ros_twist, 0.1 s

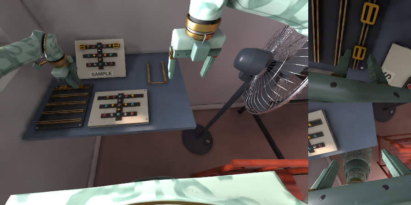R 421 -127 242, 0 0 -100, 0 -100 0, 90. L 604 351 41, 0 -2 -100, 100 0 0, 35. Base. Camera 148 -5 505, 55 -4 -83, -8 -100 0

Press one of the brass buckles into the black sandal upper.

right_twist: {linear: {x: 0.000, y: 0.000, z: 0.000}, angular: {x: 0.00, y: 0.00, z: 0.00}}
right_gripper: {position: 0.090}
left_twist: {linear: {x: 0.000, y: 0.000, z: 0.000}, angular: {x: 0.00, y: 0.00, z: 0.00}}
left_gripper: {position: 0.035}
cmd_vel: {linear: {x: 0.000, y: 0.000}, angular: {z: 0.00}}
